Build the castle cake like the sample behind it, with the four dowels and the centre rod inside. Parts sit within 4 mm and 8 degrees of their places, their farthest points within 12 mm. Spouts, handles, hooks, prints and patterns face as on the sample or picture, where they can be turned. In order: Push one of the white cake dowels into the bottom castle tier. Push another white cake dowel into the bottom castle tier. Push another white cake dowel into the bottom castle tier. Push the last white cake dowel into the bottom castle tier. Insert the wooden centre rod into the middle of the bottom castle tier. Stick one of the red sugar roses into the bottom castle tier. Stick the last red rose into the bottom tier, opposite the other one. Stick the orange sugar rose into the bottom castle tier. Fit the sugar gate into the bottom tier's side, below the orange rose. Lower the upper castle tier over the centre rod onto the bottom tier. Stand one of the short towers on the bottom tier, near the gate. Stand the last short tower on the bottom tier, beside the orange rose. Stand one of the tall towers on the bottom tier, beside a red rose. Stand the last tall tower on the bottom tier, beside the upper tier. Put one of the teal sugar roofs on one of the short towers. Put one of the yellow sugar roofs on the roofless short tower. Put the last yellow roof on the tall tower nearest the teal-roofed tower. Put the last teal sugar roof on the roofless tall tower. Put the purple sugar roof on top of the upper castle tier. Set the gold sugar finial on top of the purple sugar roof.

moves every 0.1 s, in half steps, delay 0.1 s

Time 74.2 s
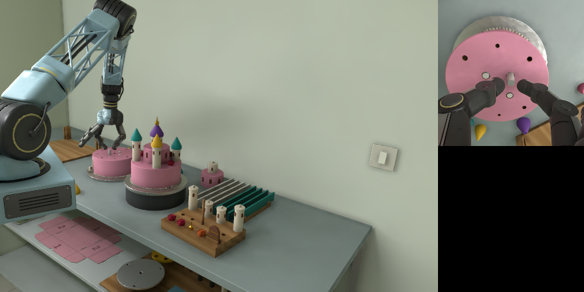C517 R383628645495600500403495475018t500478676i530622659m500519678r470622659e416492555

R507490503500500492500t500505500m500496500
R507492503500500490500i500501499m500496500
Rt500505500m500496500
Rt500502499m500496499r500499501
Rt500508497i500495504m500487495r500496503
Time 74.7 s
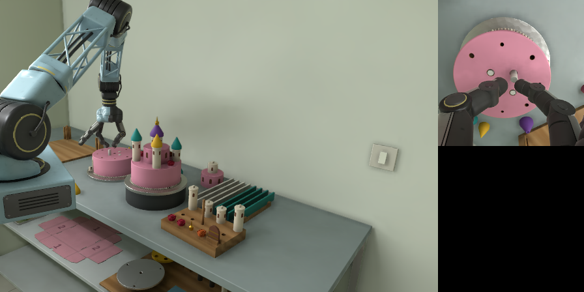C517 R384627645500600500403500475007t500484676i530624657m500514678r470625657e413490555

Rt500502500i500501500m500498500r500499500
Rt500503501m500498502r500501499
Rm500501503
Rt500503501m500497501
R500502498t500502500m500499499
R500510498t500507497i500497503m500488495r500497503
